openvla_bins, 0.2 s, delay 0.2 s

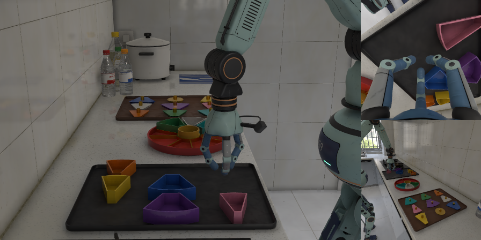R 105 114 1072, 2 95 32, -83 19 -53, 25, tips 0 -21 146, 18 10 146, -18 10 147. Base. Camera 514, -1 -95 -30

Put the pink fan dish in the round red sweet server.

128 140 101 128 148 136 45 128 128 128 128 128 128 128 128 128 128 128 128
